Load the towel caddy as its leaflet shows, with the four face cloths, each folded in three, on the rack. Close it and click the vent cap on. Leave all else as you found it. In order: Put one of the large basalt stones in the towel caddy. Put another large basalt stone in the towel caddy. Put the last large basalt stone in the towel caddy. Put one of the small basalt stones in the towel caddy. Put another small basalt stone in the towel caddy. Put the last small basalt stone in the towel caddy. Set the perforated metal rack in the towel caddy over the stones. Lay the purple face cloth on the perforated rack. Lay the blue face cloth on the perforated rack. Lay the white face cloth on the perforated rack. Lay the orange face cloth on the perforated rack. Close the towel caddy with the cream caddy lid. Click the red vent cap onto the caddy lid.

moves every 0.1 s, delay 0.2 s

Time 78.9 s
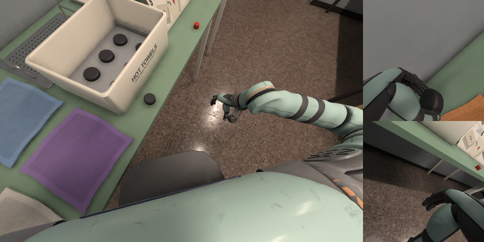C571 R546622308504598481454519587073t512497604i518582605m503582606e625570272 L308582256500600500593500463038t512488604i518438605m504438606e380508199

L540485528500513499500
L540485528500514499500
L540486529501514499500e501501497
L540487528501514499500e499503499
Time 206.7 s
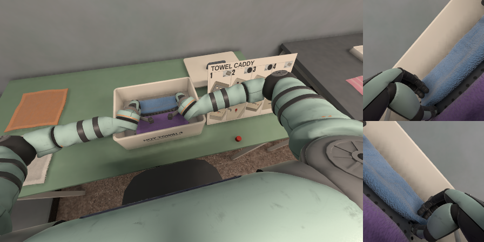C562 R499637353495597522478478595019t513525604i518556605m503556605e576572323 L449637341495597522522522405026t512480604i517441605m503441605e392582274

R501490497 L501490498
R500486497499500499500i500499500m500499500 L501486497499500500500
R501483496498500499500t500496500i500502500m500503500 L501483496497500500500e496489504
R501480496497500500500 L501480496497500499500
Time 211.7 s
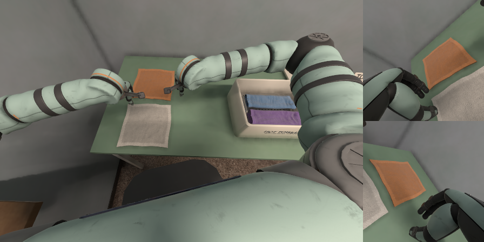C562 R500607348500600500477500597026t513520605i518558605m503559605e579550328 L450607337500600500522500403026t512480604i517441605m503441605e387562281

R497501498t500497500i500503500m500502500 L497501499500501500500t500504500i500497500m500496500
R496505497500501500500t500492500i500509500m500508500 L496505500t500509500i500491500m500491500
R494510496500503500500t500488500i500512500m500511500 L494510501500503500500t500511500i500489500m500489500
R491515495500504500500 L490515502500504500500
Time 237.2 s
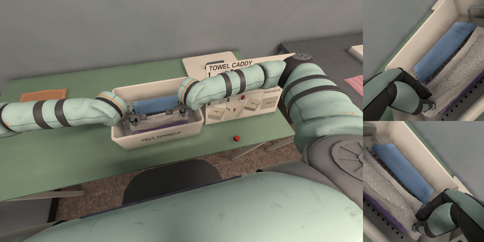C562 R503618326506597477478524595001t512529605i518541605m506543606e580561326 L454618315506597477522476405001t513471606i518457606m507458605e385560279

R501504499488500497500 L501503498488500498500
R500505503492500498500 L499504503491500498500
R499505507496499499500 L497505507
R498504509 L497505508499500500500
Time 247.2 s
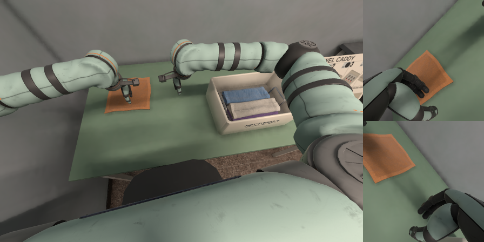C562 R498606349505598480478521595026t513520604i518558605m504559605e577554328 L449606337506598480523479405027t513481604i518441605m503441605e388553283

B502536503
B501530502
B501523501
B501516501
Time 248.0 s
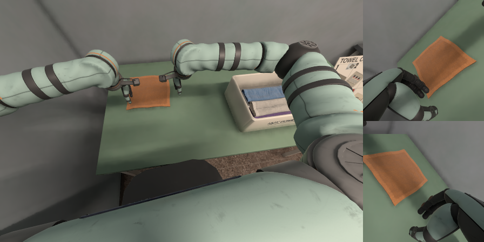C562 R499606349505598480478521595026t513520604i518558605m504559605e577554328 L449606337506598480523479405027t513481604i518441605m503441605e389553284

hold
hold
R497500501t500497500i500503500m500503500 L497500501t500503500i500497500m500497500
R496503504501501500500t500491500i500509500m500509500 L496503505501501500500t500509500i500491500m500491500
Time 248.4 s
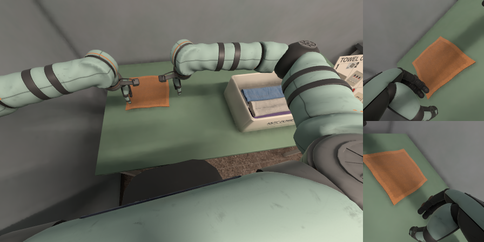C562 R498606349505598480478521595026t513520604i518558605m504559605e576554328 L448606337505598480523479405027t513481604i518441605m503441605e388553283

R495507508502501500500t500488500i500512500m500511500 L495506510502501501500t500511500i500489500m501489500
R492510512503502501500i500509500m500509500 L492509515503502501500
R489512515503502501500 L489512519503502500500
R487514517504502501500 L487514521504502500500
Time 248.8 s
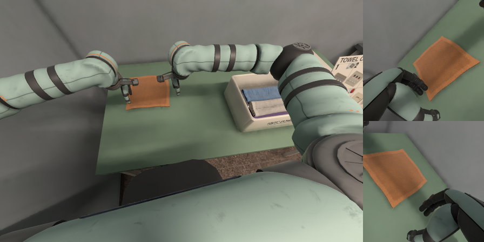C562 R495609353504598482480518596046t513510604i518569605m504569605e573557328 L445609342504598482521481404046t513490604i518431605m504431605e388556283

R487515518505503501500 L487515521504503501500
R487515518504503501500 L487514521504503501500
R487515518504502501500 L487514522505503501500
R487515518505502501500 L487514522505503501500
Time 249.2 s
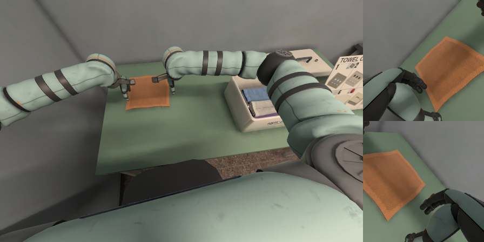C562 R489616361503599487483514598050t513508604i518570605m504571605e566562329 L440616352503599486518486403049t513492604i518430605m504429605e389561282

R487515518505503501500 L487515522504502501500
R488516518504503501500 L488515521504502501500
R489518517504502501500 L488517520504502501500
R490520515504502501500 L490520519504502501500
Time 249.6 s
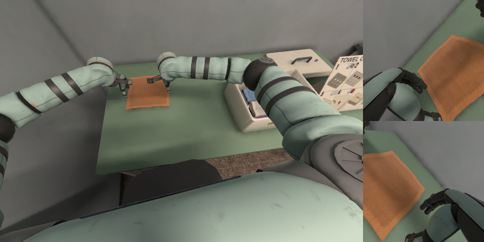C562 R483624370502600492487508599050t513508604i518570605m504571605e557567328 L434623362501600492514492401049t513492604i518430605m504429605e392566283

R492522513504502501500 L491522517504502501500
R493523511504501501500 L493523515504502500500
R494524509504501501500 L494525512504501500500
R496524508 L495526510503501501500
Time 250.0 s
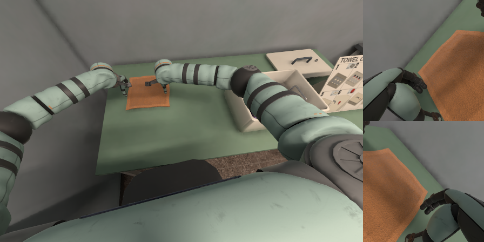C562 R479634377501600497489503599050t513508604i518570605m504571605e549572325 L429634371501600497511497401049t513492604i518430605m504429605e397572285

R498523504502500501500 L497524506
R500521501 L499521502502500500500
R501514500 L501515499
R501507499 L502508499
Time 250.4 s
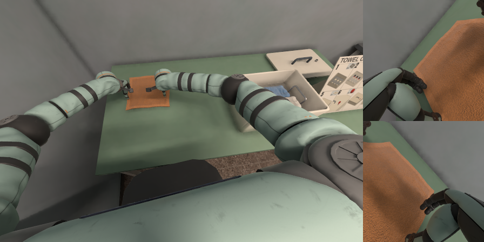C562 R478645379500600500490500599050t513508604i518570605m504571605e544578322 L427645374500600500510500400049t513492604i518430605m504429605e402577285

R501502498
L501499498
hold
hold
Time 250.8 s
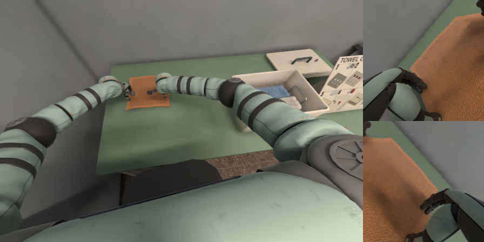C562 R478648379500600500490500599050t513508604i518570605m504571605e543579322 L428648374500600500510500400049t513492604i518430605m504429605e403579285

R501501499 L501501499
R502503499 L501503499
R502504499 L501503499499500500500
R502503499 L502503499
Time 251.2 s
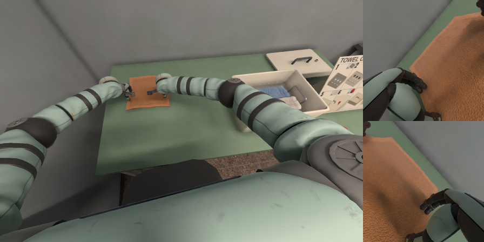C562 R478649379500600500490500599050t513508604i518570605m504571605e542579321 L428649374500600500510500401049t513492604i518430605m504429605e404580285

R501501499
L501499499
L500498499
R501498499
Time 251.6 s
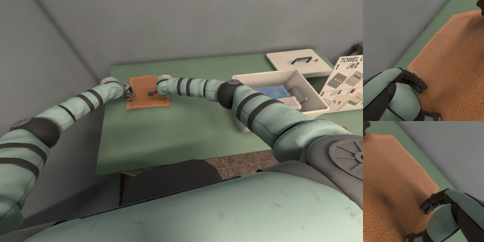C562 R478650379500600500490500599050t513508604i518570605m504571605e542580321 L428650374500600499510499400049t513492604i518430605m504429605e405580286

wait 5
L501499499
R502499499 L501500499
R502500499
L501500498
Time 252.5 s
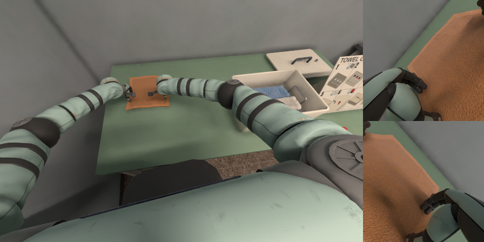C562 R478650380500600500490500599050t513508604i518570605m504571605e542580321 L428651374500600500510500400049t513492604i518430605m504429605e405580286

R500499498
R500499498 L500499499
R501500499 L500499499
L501499499m499500500
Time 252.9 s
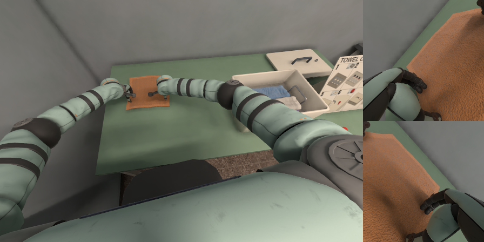C562 R478651379500600500490500599050t513508604i518570605m504571605e542580321 L428651374500600500510500400049t513492604i518430605m504429605e405580286

R501500499 L501500499
hold
hold
R501500499 L500500499
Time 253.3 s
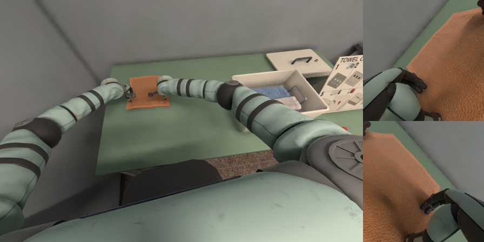C562 R478651380500600500490500599050t513508604i518570605m504571605e541580321 L428651375500600500510500400049t513492604i517430605m503430605e406581286

L500501499i500499500
R501500499t499500500 Lt500500501
R501501499 Li501499500
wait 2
Lm500499501
Rm499499501
hold
Rt499500501 Li500499500
hold
Lt499501499
hold
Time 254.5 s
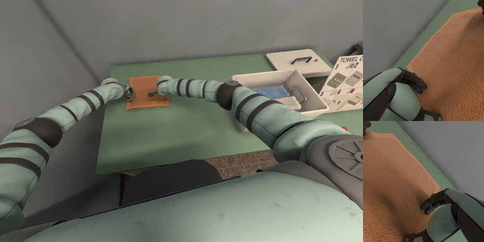C562 R478651380500600501490499599050t513508605i518571605m503571606e541580321 L428651375500600500510500400049t513492605i518430605m504430605e406581287

Rt500499500i500499500m500499500
Rt500507499i500494500m500497499 Lt500495500i500505500m500505500
Rt501517498i500488499m500493499 Lt500494500
Rt502527494i500482497m501490498 Li500505500m500505500
Rt502526493i499481496m501488498 L501500498t500495500i500505500m500505500
Rt502521493i499483496m500488498 Li500505500m500505500
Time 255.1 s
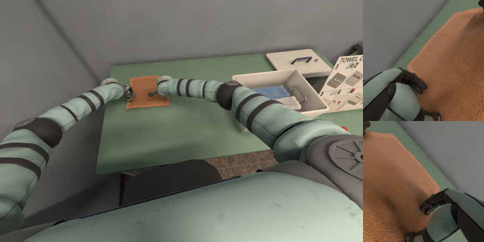C562 R478651380500600500490500599035t513517604i518564605m503566605e541580321 L428651375500600500510500400043t513489604i518433605m504433605e406581287

Ri500488497m500490499 Lt500496500i500505500m500505500
Rt501511496i500489497m500492499 Lt500496500i500505500m500505500
R501500499t501512495i500488496m500493499 L501501498i500505500m500505500
Rt501514495i499487496m500494499 Lt500496500i500505500m500505500
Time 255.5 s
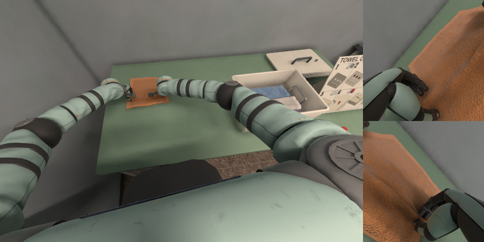C562 R478652380500600500490500599007t515533601i517551603m504553603e541581321 L428651375500600500510500400034t513485604i518438605m504438605e406581286

R501501499m500494499 L500501499t500496500i500505500m500504500
Rt501515494i500486496m500493499 Lt500496500i500505500m500504500
R501501499t501516493i500485495m500493498 Lt500496500i500505500m500504500
Rt501517493m500493498 Lt499496500i500505500m500504500
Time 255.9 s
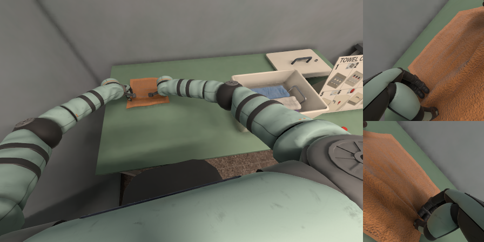C562 R478652380500600500490500599004t514533601i517551604m504550604e541581321 L428651375500600500510500400025t513481604i518443605m504443605e406581287

Rt501518492i499484494m500493497 Lt499496500i500505500m500504501
Lt499495500i500506500m500504501
Rt501519492 Lt500495500i500506500m500504500
R501501499m501493497 Lt500495500i500506500m500505500
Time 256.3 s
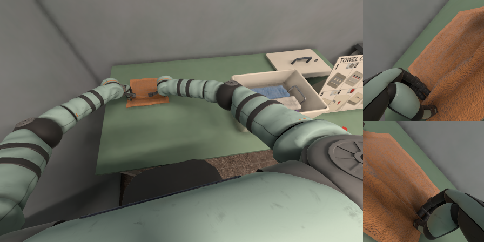C562 R478652380500600500490500599003t515533602i518549604m503548604e541581321 L428651375500600500510500401016t513477604i518449606m504448605e406581287

Ri498484493 Lt500495500i500506500m500505500
R500501498t500520491m501493497 Lt500494500i500507499
Rm500492497 Lt500494500i500508498m500505500
L501501498t500498500m500505500
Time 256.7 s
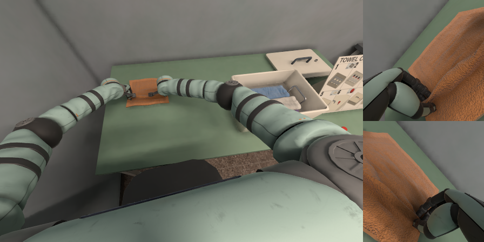C562 R478651380500600500490500599003t516533603i521548605m504548604e541580321 L428651375500600500510500401008t513474605i518454606m504453605e406581287

Lt500498499i499503499m500506500
Rt500521491 Lt500489497i499506498m500503498
L500501498t501478493i498512495m500505496
Rt500522490i495485494 Lt503469488i498519491m500508495
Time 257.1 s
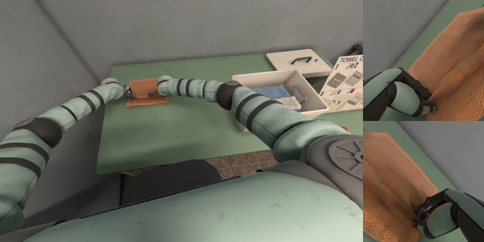C562 R478651380500600500490500599002t516532603i522548604m503547604e541580321 L428651375500600500510500400006t513475606i518457606m504456606e406581287

Lt503469486i497520490m500509495
Ri495484493m501492497
Ri496483493 L500501500i498520490
Lt503470486
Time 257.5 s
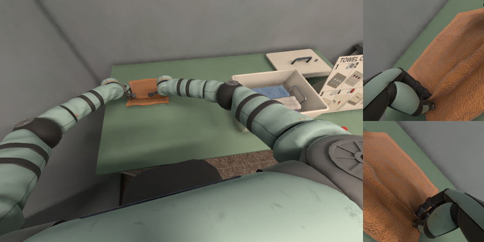C562 R478651380500600500490500599002t514532603i520548605m503547604e541580321 L428651375500600500510500400002t513471605i518457606m503457605e406581287

Rt503523489i500482492m500492496 L500501499
hold
R501501499i497483492
hold
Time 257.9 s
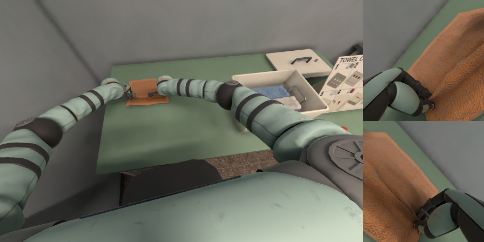C562 R478651380500600500490500599002t515532603i520547605m504546605e541580321 L428651375500600500510500401001t513471605i518457606m502457605e406581287

R501502499 L500502499
hold
L500501499
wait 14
R501499500 L500499499
R501495500 L500495499
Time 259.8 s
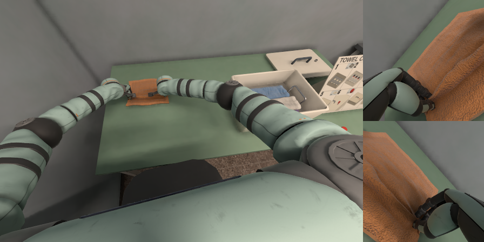C562 R478651380500600500490500599002t514532603i520547605m504546604e541580321 L428651375500600500510500400001t513471605i518457606m502457605e406581287

R501489499 L500488499
R501482499 L501481499
R501476498500501500500t502524489 L501475498
R501473498 L501473498
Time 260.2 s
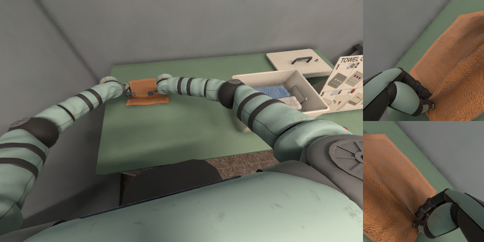C562 R478647379500600500490500599002t514532603i520547605m504546604e544579321 L428647374500600500510499401001t513471605i518457606m502457605e404579285

R501474498 L501473498
R501474499m500492496 L501472499500499501500
R501474499499499499500 L502473498
R502474499e504486506 L502474497500500500500
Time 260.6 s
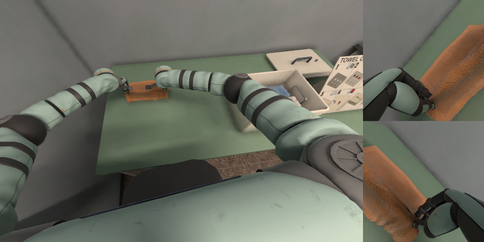C562 R478636379500600500491500600002t514532604i520547605m503546604e547575324 L428635374500600500511500401001t513471605i518457606m502457605e399574285

R502474498e505486506 L503473497
R503473498t502525488i496483492 L503472497
R503474497 L503473496500499500500
R503474497500499500500 L503473496
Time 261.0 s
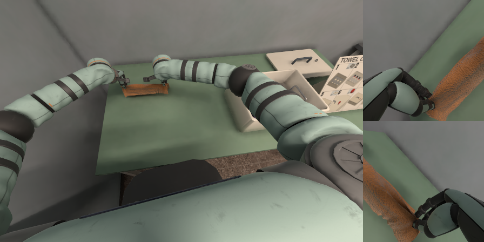C562 R479625379501600499490501599002t514532604i520547605m503545604e550569327 L429624373500600500511500401001t513471605i518457606m502457605e396569285

R504475497m501492496 L504474495500499500500e496485502
R504475496500499500500 L505474494
R505474495 L506474492500499500500
R506475494500499500500 L506475491
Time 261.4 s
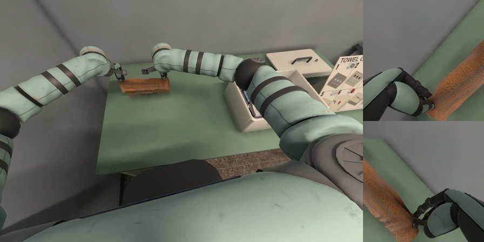C562 R480614378501600500489500599001t514531604i521546605m502545604e554564328 L430613372500600500512500401001t513471605i518457606m502457605e393563285

R506475492 L507475490499499500500
R506475491500499500500 L507476489499498500500
R507477490500498500500 L508477487
R508478489 L508478485500499500500
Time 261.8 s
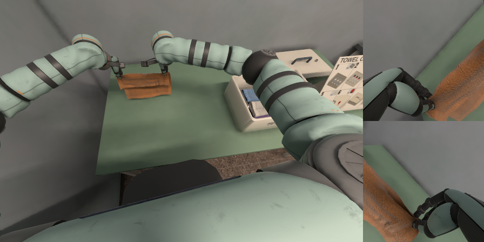C562 R483603375500600500487500599001t514531604i521546605m502545604e558560330 L433602368500600500514500401001t513471605i518457606m502457605e391558285

R509478487499499500500e510486502 L509479485500499500500
R509479486499499500500 L509480484500498500500
R509480486500498500500 L509480484
R508479486 L510480484499499500500
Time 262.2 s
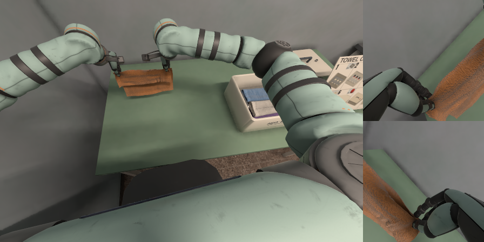C562 R486594370500600500485500599001t514531604i521546605m502545604e563554330 L436594361500600500517500401001t513471605i518457606m502457605e388553283

R508479486500499500500 L509480484499499500500
R509480486499498500500 L509480484500499500500
R509480486 L509480483500498500500
R509479486500499499500 L509480483
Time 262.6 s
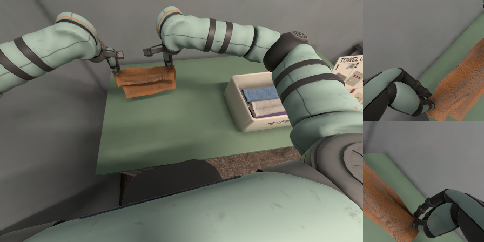C562 R490586364500600500482500598001t515531604i521546605m502545604e568549330 L440585354500600500518500402001t513471605i518457606m502457605e387547283

R509479486500498499500 L510480484499499500500
R508479485 L510480484499498500500
R509480485499499500500 L509480484
R509480486500498500500 L508480484500499500500
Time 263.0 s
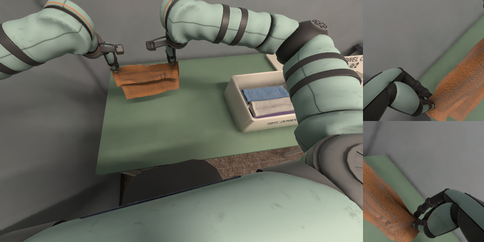C562 R493577358500600500480500598001t515531604i521546605m502545604e572542330 L444577347500600500521500402001t512471605i518457606m502457605e387540283

R507481487 L508482485500499500500
R506484489 L507484487500499500500
R505489493499499500500 L505488491
R503492495 L503493495
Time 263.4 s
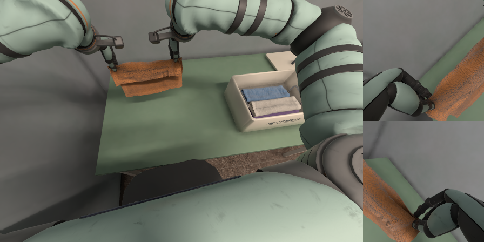C562 R497569353500600500478500598001t515531604i522546605m502545604e576536329 L447569341500600500523500403001t512471605i518457606m502457605e387534283

L502497497
L501498498
hold
hold
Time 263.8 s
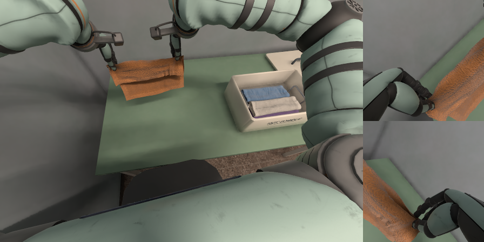C562 R497568352500600499478501597001t515531604i521546605m502545604e577535328 L448568340500600500523500403001t512471605i518457606m502457605e387532282

hold
hold
hold
hold
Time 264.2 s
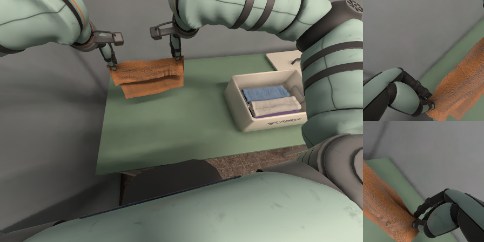C562 R497568352500600499478501597001t515531604i521546605m502545604e577535328 L448568340500600500523500403001t512471605i518457606m502457605e387532282

hold
hold
hold
hold
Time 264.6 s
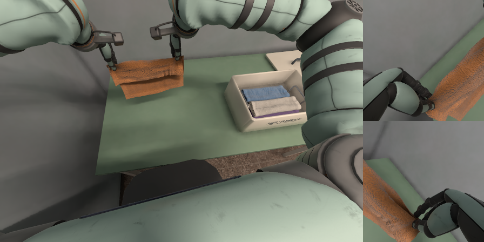C562 R497568352500600499478501597001t515531604i521546605m502545604e577535328 L448568340500600500523500403001t512471605i518457606m502457605e387532282

hold
hold
hold
hold
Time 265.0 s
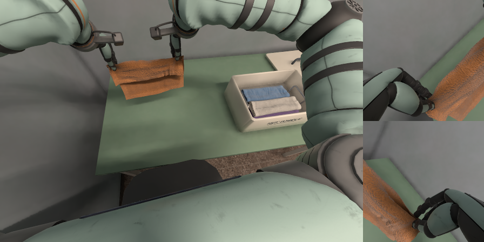C562 R497568352500600499478501597001t515531604i521546605m502545604e577535328 L448568340500600500523500403001t512471605i518457606m502457605e387532282

hold
hold
hold
hold
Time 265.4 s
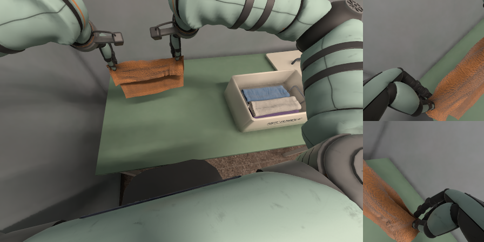C562 R497568352500600499478501597001t515531604i521546605m502545604e577535328 L448568340500600500523500403001t512471605i518457606m502457605e387532282

hold
hold
hold
hold
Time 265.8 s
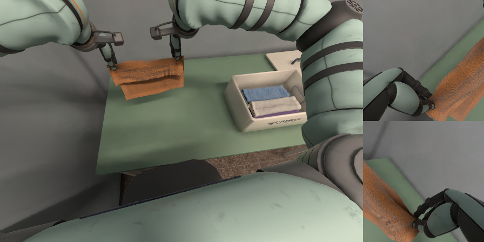C562 R497568352500600499478501597001t515531604i521546605m502545604e577535328 L448568340500600500523500403001t512471605i518457606m502457605e387532282

hold
hold
B500498500
B500493500
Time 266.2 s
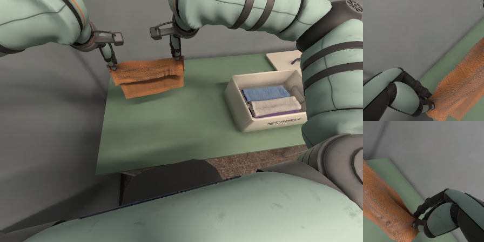C562 R497568352500600499478501597001t515531604i521546605m502545604e577535328 L448568340500600500523500403001t512471605i518457606m502457605e387532282

B499486499
L504498500500499501500 B499478498
B499470498
B498463497
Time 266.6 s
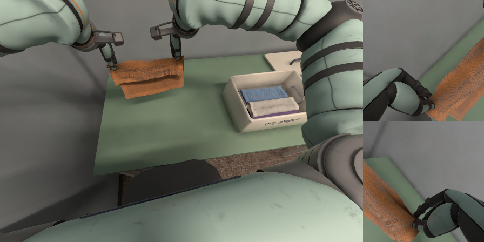C562 R498568352501600499478501597001t515531604i521546605m502545604e579535328 L449568340500600500523500403001t512471605i518457606m502457605e390532283

B498458497
B498452496
B497446496
B497442496
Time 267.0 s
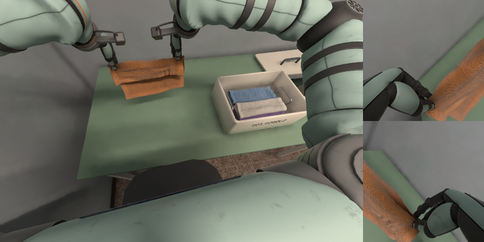C562 R498568352500600499478501597001t515531604i522546605m502545604e577535328 L449568340500600500523500403001t512471605i518457606m502457605e388532283

B497439496
B497435495
B497432495
B497431495
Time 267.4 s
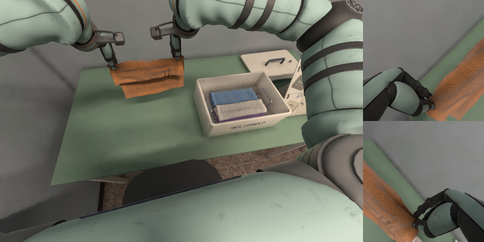C562 R498568352500600499478501597001t515531604i522546605m502545604e577535328 L449568340500600500523500403001t512471605i518457606m502457605e388532283

B496430495
B496431494
B497432495
R500498498 B497434495
